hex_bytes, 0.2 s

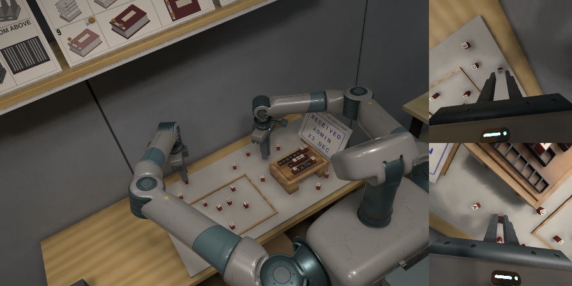R 33 1105 1045, -1 100 0, -52 -1 -86, 15. L -311 1080 958, 0 100 5, -10 -5 99, 28. Base. Camera 1968, -12 69 72, 99 17 0

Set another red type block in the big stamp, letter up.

8C680F6D48007FEA3CEDD800800800800800800C83800800800
